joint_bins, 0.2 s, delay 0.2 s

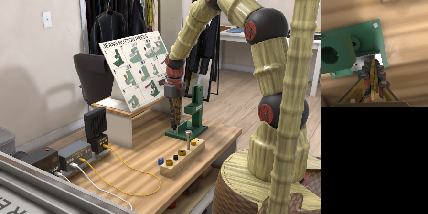R joints 30 26 32 80 1 42 158, 565 -310 65, 0 1 -100, 16 99 1, 0. Torso joints 254. Base. Camera -166 879 668, 52 -77 -36, -83 -56 0

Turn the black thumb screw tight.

128 126 129 130 127 127 47 0 128 128 128 128
